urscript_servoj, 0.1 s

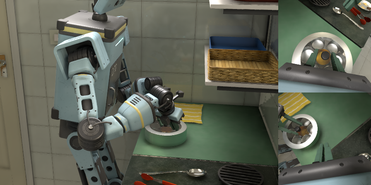R joints 27 51 -24 125 68 -78 -17, 385 -216 134, 26 48 -84, 88 -47 0, 5. L joints 16 8 -44 122 18 -78 -7, 334 -50 75, 37 -58 -73, -85 -53 -2, 42. Torso joints 515. Base. Camera 448 -1651 811, -14 93 -34, 99 15 0
servoj([0.4644, 0.8920, -0.4178, 2.1898, 1.1859, -1.3617, -0.2894]) # right
rq_move(244) # right
servoj([0.2850, 0.1470, -0.7698, 2.1283, 0.3196, -1.3642, -0.1244]) # left
rq_move(157) # left
set_torso([0.515])
set_base([0.000, 0.000, 0.0000])

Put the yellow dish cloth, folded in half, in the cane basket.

servoj([0.4627, 0.8910, -0.4196, 2.1873, 1.1854, -1.3610, -0.2907]) # right
rq_move(238) # right
servoj([0.2884, 0.1441, -0.7709, 2.1337, 0.3195, -1.3778, -0.1201]) # left
